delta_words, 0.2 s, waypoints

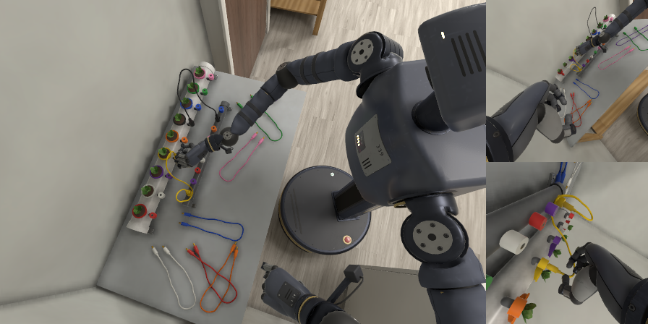R -313 961 375, -94 19 30, -30 0 -95, 6, tips 18 32 107, 18 63 108, 6 44 74, -10 41 66, -21 39 59. L 54 704 -54, 0 100 0, 83 0 -56, 11, tips 17 -29 106, 17 -66 108, 6 -43 74, -10 -40 66, -22 -39 60. Base. Camera 1106, -5 94 33, 100 5 0

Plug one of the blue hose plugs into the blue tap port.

R right 28 up 21 near 6 tipnear 2 ccw 1 tipright 6 open 2t500497500i500502500m500500500r500500500l500500500 L right 0 tipaway 0 open 1t500500500i500500500m500500500r500500500l500500500 B500500500
